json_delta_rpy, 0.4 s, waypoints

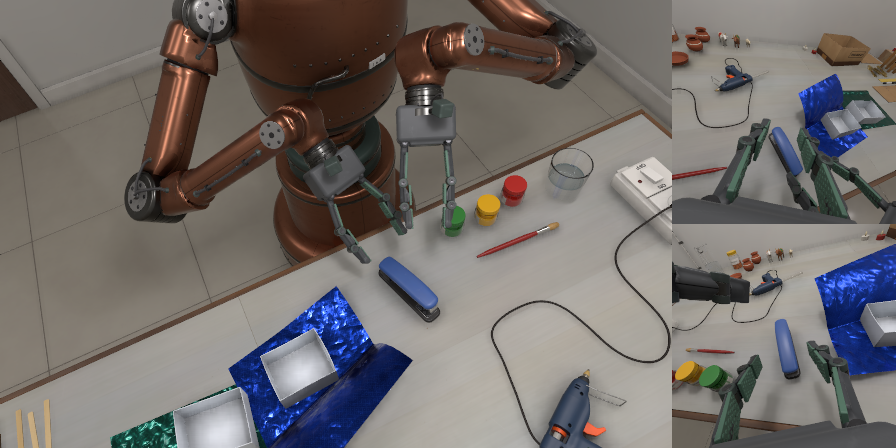R 576 -122 105, 77 21 -60, 26 -97 0, 80. L 625 -53 203, 71 -35 -61, -44 -90 0, 50. Camera 1037 -330 935, -54 15 -83, 42 90 -10

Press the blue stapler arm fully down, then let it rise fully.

{"right": {"position": {"x": -5.3, "y": -1.9, "z": 27.1}, "rotation": {"roll": -0.1, "pitch": 0.1, "yaw": -0.1}}, "left": {"position": {"x": -9.8, "y": 4.2, "z": 3.9}, "rotation": {"roll": 0.2, "pitch": 0.1, "yaw": 0.1}, "grip": 0.44}}
